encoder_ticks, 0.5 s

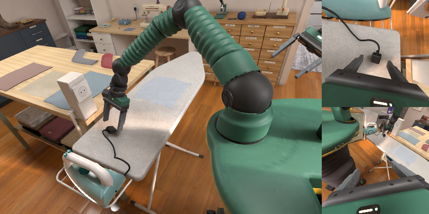R joints 15 31 13 108 44 74 16, 411 -29 1118, -27 77 -58, 76 54 36, 110. L joints 25 61 -48 94 33 34 72, 246 679 939, -25 30 -92, 51 85 14, 83. Torso joints 728. Base. Camera -333 318 1505, 76 18 -62, 14 -98 -11
2224,2398,2201,3276,2554,2886,2228,110,2334,2742,1502,3120,2428,2437,2862,83,728,0,0,2048

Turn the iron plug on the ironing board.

2225,2399,2200,3276,2553,2887,2227,110,2373,2778,1534,3102,2445,2399,2845,77,728,0,0,2048
